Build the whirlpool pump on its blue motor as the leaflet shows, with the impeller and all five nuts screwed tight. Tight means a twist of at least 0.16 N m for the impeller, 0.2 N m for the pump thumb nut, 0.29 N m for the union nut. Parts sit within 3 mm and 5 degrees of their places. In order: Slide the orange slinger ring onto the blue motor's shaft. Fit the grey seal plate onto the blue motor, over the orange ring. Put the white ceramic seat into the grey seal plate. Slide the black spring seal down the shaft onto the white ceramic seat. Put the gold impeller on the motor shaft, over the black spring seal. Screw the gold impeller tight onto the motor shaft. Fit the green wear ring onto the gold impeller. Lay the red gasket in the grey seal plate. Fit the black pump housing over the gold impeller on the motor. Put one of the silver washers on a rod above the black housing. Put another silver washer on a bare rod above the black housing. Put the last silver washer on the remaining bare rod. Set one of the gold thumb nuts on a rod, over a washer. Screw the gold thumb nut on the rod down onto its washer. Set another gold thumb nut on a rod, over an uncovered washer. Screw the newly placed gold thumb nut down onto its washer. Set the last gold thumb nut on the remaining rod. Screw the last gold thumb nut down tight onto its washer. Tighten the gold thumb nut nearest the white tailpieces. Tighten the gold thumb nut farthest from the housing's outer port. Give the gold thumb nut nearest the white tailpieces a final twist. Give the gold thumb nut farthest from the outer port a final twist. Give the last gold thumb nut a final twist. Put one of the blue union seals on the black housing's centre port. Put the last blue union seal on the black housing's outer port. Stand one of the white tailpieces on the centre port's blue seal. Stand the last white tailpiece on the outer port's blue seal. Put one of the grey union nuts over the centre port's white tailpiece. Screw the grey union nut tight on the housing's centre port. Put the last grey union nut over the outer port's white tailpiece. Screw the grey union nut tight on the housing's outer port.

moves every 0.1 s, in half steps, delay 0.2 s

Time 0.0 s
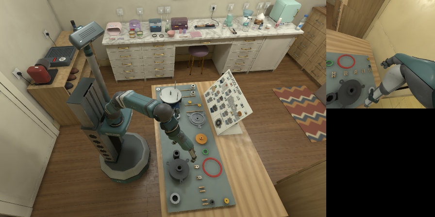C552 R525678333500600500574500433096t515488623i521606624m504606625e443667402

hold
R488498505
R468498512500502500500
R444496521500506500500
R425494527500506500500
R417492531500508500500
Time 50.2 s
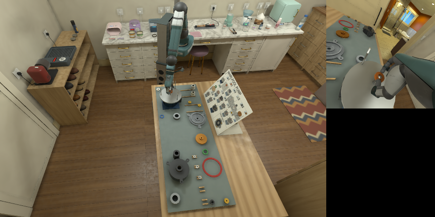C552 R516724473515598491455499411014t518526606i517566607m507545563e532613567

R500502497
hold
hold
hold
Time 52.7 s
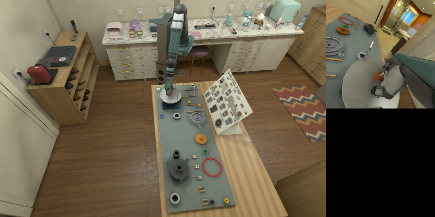C552 R515729473515598492455500411014t518526607i517565608m507545563e532615565

R500510500
R500510500
R500510500
hold
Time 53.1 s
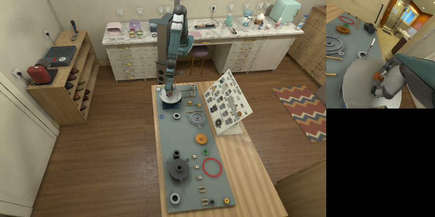C552 R515731473515598492455500411014t518526607i517565608m507545563e531616564

hold
R499500499500500500500
hold
hold
hold
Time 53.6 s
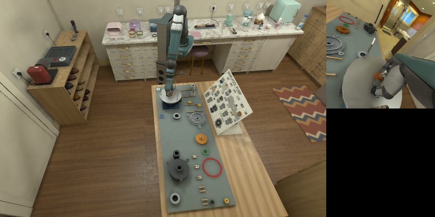C552 R515732473515598492455499411014t519526608i517565608m507545563e531616563

R500500500
hold
hold
hold
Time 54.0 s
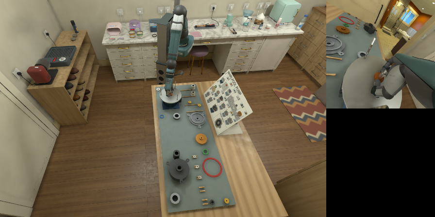C552 R515732473515598491455499411014t519526608i517565608m507545563e531616564

Ri502489496
Rt500506497i501495498
Rt500499500i500501500
Rt500497500i500502500
Rt499495501i499505500
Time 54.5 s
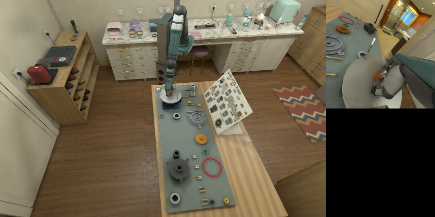C552 R515731473515598491455499411014t519526608i518565608m507545563e531616564

Rt499494500i499508500m500499503
Rt498497499m500499507
Rm500498507
Rt499501499i500501500m500500506
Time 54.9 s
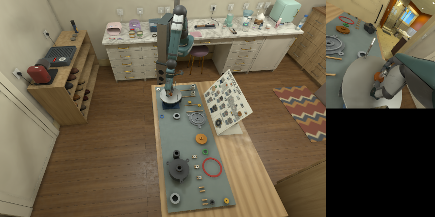C552 R515732473515598492455499411019t518522608i517568608m507545563e531616564

Rm500500505
hold
hold
R500480500501500499500
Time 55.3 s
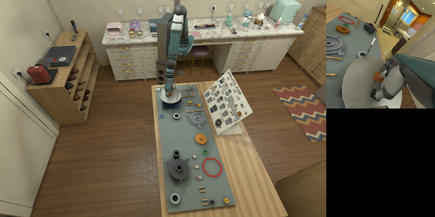C552 R515732473515598492455499411023t517520607i517573608m507543572e531616564

R500454500
R500426500m500501501
R500410500
R500412500
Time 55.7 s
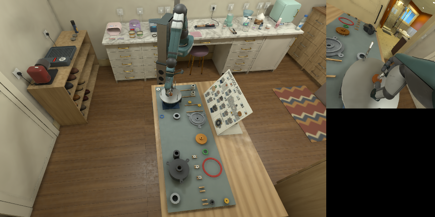C552 R515727473516598492455500411023t517521607i517573608m507543574e532614566

R500430500
R500460500
R501486499
hold
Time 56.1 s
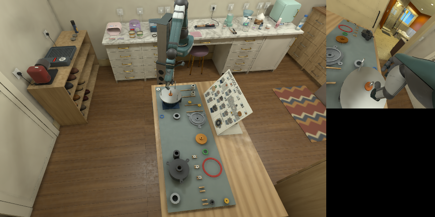C552 R515709473516598492455500411023t517521607i517573608m507544574e534607575

hold
hold
Rt500498504i499503505
Rt502490513i498513514
Rt501478517i499525516
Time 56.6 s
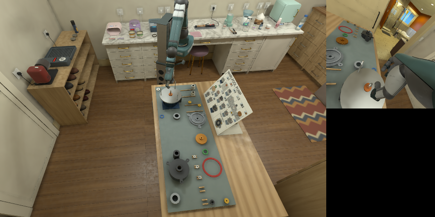C552 R516707473516598492455500411023t517521607i517573608m507544574e534607576

Rt500472512i500527509
Rt500477504
Rt498488499
hold
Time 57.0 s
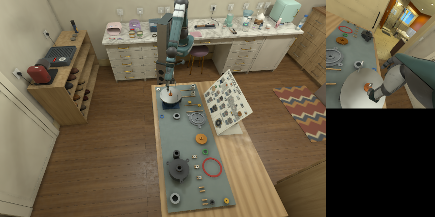C552 R516707473516598492455500411056t518500624i515599625m507544574e534607576

hold
R515502487501492504500t499499500
R531504472504482507500
R548508460504474510500
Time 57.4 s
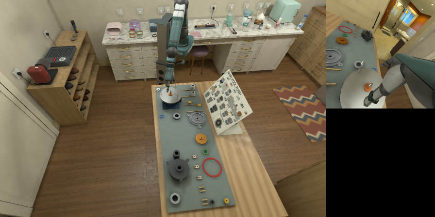C552 R516707473516598492455500411071t516488623i515605624m507544574e534607576

R558508451503470513500
R564508446503468513500
R567508446503468513500
R567508446502466514500
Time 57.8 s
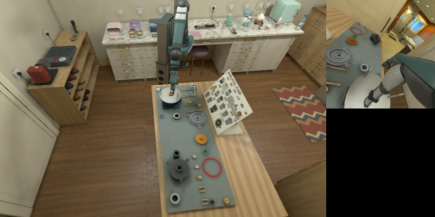C552 R524709465509600497472500404072t515488623i515605624m507544574e537610570

R567508446501466516500
R570510446499466514500
R570510446498466515500
R571512445498468515500
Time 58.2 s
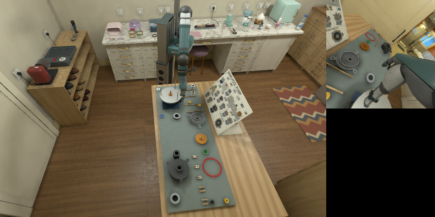C552 R536710455499600501494501400072t515488623i515605624m507544574e541617561

R571516445496468514500
R571528445495468515500
R570546446494470514500
R556572455494476511500
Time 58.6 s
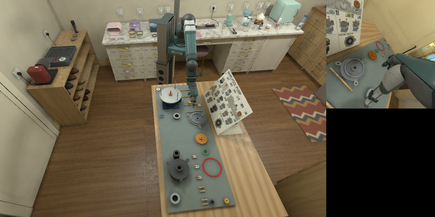C552 R552713441486599498522501402072t515488623i515605624m507544574e547627552

R540592470494484508500
R521596484496490504500
R509592495
R503572500
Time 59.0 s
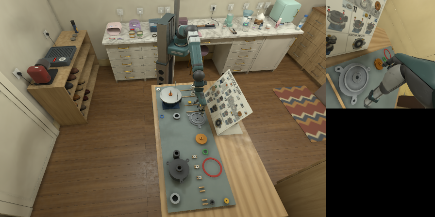C552 R564728432478597491539500408072t515488623i515605624m507544575e553642543

R501550501
R500524500
R500506500500500500500
hold
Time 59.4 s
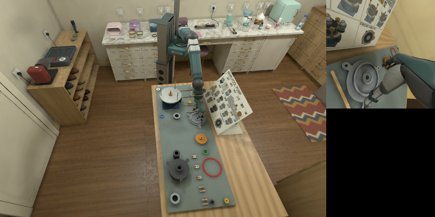C552 R565743431478597490541500409072t515488623i515605624m507544575e553652539

hold
hold
R508510503
R517520507
R515526505500498500500
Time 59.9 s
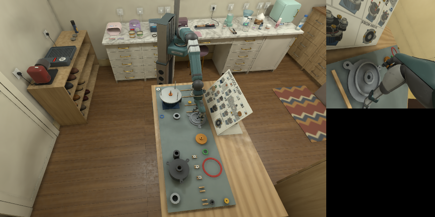C552 R565745431478597490541500409072t515488623i515605624m507544575e553652539

R508524503
R504520502
R501516501
hold
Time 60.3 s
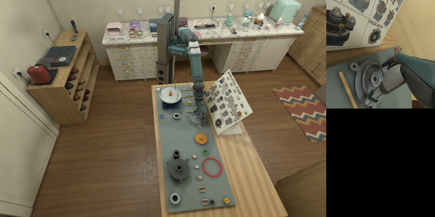C552 R568750432478597490542500409072t515488623i515605624m507544575e555655538

R500502500
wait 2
Rt500507501i500496501
hold
Ri500495501
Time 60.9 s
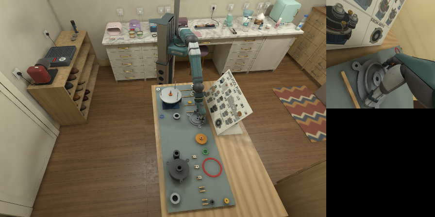C552 R568752432478597490542500409072t515488623i515605624m507544575e555656538

Rt500505502i500494502
Rt500508504i500490503m500500498
Rm500500497
Rm500500497
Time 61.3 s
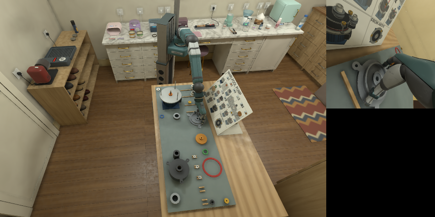C552 R568752432478597490542500409069t515490623i515603624m507544575e555656538

Rt500510502i500490502m500500497
Ri500489502m500500497
hold
Rt501512503i501488503m500500497
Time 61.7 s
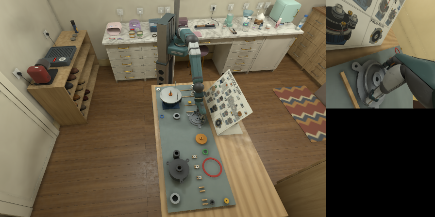C552 R568751432478597489542500409068t515490624i515601625m507544571e555656538

hold
Rt501514503i501486503m500500497
Rt500515503i500484503m500500497
hold
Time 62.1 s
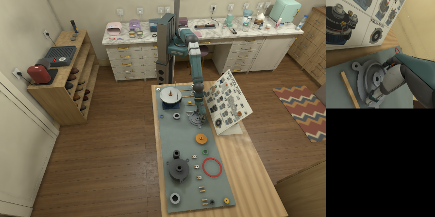C552 R568751432478597489542500409067t515491624i515601625m507544568e555656538

Rm500501497
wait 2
R496502477501502499500
R493502458501506499500
R492502467503512492500
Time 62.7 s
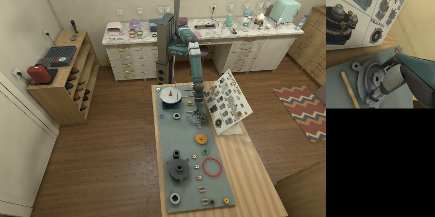C552 R568752432478597490542500409067t515491624i515601625m507545563e555656538

R495500486505522485500
R495500494505526482500
R493502495505528482500t502516503
R493502498507528481500
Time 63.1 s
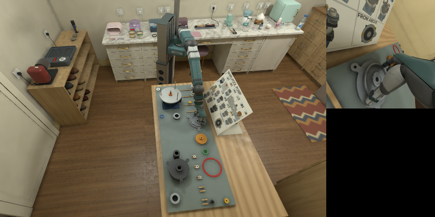C552 R567751426484598494533500406067t514490624i515600625m507545563e554665536

R493502501504528480500
R492502500501528480500
R490502501501528480500
R491502502501528480500t504515503
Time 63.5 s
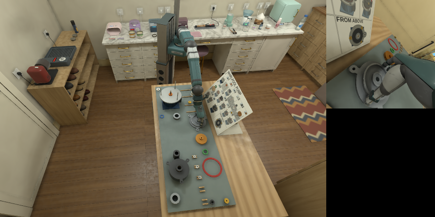C552 R568752426496600499516500401067t514491624i516601625m507545563e553666536

R493502501501528480500
R493502501500528479500
R494502502498526480500
R494502502498520486500
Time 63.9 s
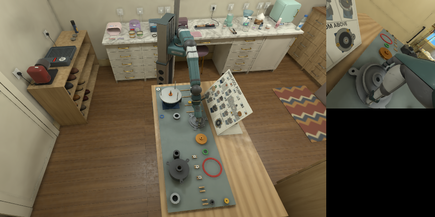C552 R567752426512599499493500400067t514491624i516601625m507545563e552664536

R496502501499514490500
hold
Rt503511503i499489502
Rt501504501i500496501
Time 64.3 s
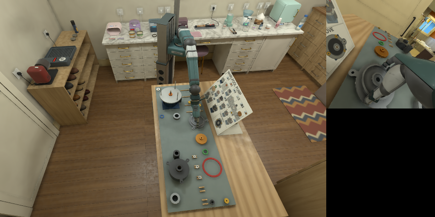C552 R567752426523597495478500403067t515491624i516601625m507545563e551662536

Rt500499500i500501500
Rt500498499i500503499
Rt500496499i500504499
Rt500497499
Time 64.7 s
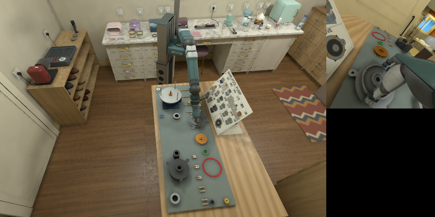C552 R567752426523597495477500403069t515490624i516602625m507545563e551662536

hold
R500500500
hold
hold
hold
hold
Ri500502499
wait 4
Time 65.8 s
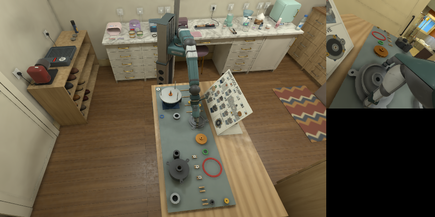C552 R566752426523597495477500403074t515486622i516605624m507545563e551662536

hold
Ri500504499
hold
hold
Ri499500500
Ri500498501
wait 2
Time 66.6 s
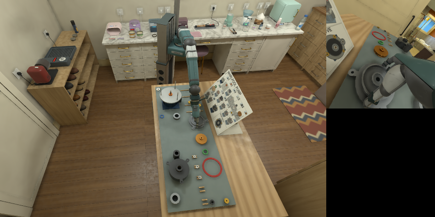C552 R566752426523597495477500403075t515486622i516608623m507545563e551662536

hold
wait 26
R501500499500494506500
R501500499502486511500
R503500500503478516500
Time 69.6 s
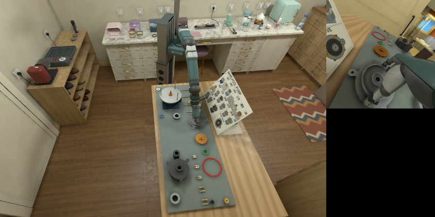C552 R566752426523597495477500403074t515486622i516606624m507545563e551662536

R504500499502474520500
R504500499500470521500
R506500500500470521500
R506498500500470521500
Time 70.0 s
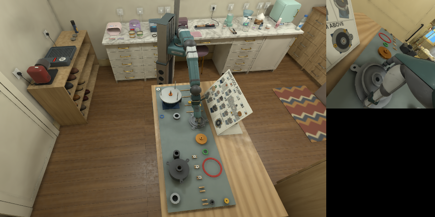C552 R566752426513599499492500400074t515486622i516606624m507545563e552664536

R504500502500470521500
R503500500497470521500
R504500502495470521500
R503500503495470521500
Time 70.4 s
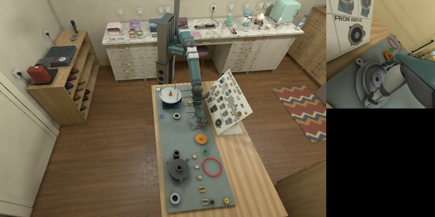C552 R567752426494600499517500402074t515486622i516606624m507545563e553666536

R503500503493472519500
R504502502492472521500
R505500503490474519500
R504500504492480515500
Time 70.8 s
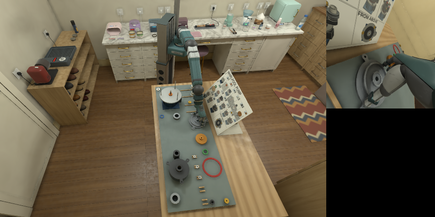C552 R567752426479597491539500408074t515486622i516606624m507545563e554664536

R501500501494486511500
R500500500497492505500m500499502
Rt500501500m500499503
Rm500499503
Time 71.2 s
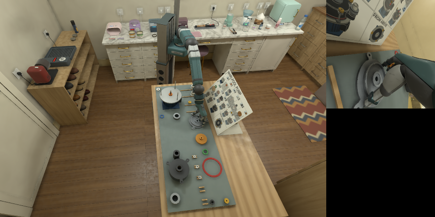C552 R567752426472594483551500414074t515486622i516606624m507545563e555662537

Rm500500502
Rt500511502i499496501m499500509
hold
Rt500506501i499496501
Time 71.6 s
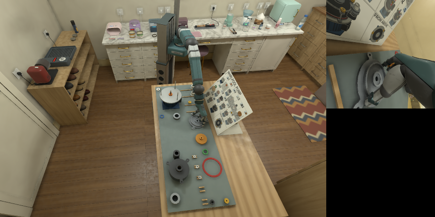C552 R567752426471594482552500414072t515488623i516605624m507544566e555661537

Rt500505501i500495501
Rt500509502i500490503m500500499
Rt500514502i500485503m501500497
Rt500518503i500483504
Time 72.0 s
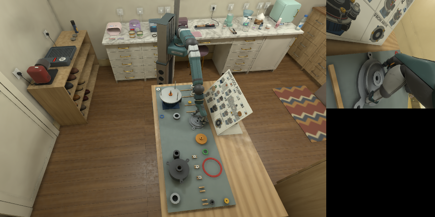C552 R567752426471594482552500414067t515492623i515603624m506544574e555661537

Ri500483503m500500497
Rm500500497
Rm500500497
hold
Rt501518502m500500497
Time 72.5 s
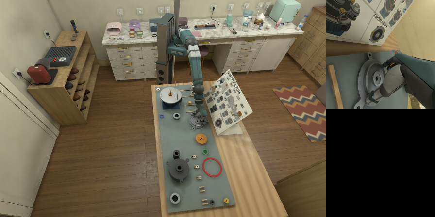C552 R567752426471594482552500414066t514492624i515601625m506544570e555661537

R499502499503506495500
R499500499506514489500
R496500498508520485500m500500497
R495500497508524482500
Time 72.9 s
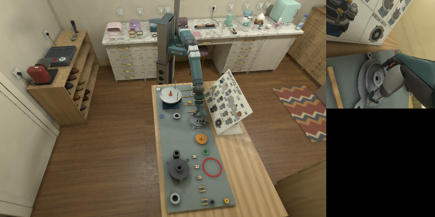C552 R567752426473595485549500413065t514493624i515602625m506544567e555662537

R495500497508528479500
R495500497508528479500t503517502m500501498
R493500498507528481500
R492500500505530479500
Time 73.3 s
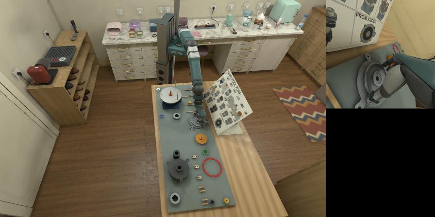C552 R567752426483598493534500406065t514493624i516602625m506544564e554664536

R492502500503530479500
R493502498503530479500
R494500500501528480500
R494502500500526482500
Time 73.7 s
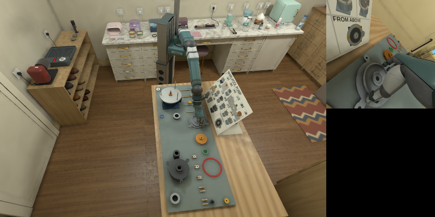C552 R567752426499600499510500401065t515493624i516602625m506545563e553665536

R494502502499522484500
R496502501501516489500
R497502500500510494500
R499502501500504497500t502512502i499487503
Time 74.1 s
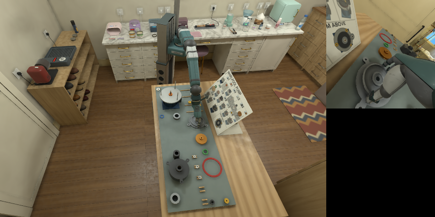C552 R566752426512599499492500400065t514493624i516602625m506545563e552664536

Rt501504501i500496501
Rt500499500i500501500
Rt500497500i500502499
Rt500495499i500504499
Rt501494498m500499505
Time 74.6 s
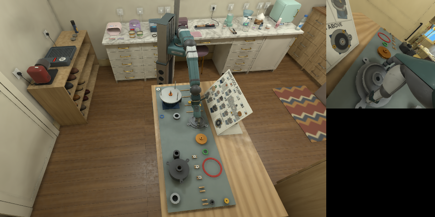C552 R566752426514599498490500401067t514492624i516604624m506545563e552663536

Ri499502499m500498507
R500500500m500499508
Rt500499500m500500506
Rt500501501m500500505
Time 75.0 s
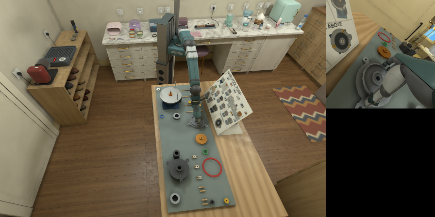C552 R566752426514599499489500401073t515488622i516606624m506544565e552664536

hold
Rt500502501
hold
Ri499501499
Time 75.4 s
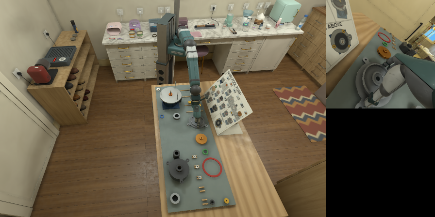C552 R566752426514599498490500401073t515486622i516605624m506543574e552664536

hold
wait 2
R497500500
R497500497
hold
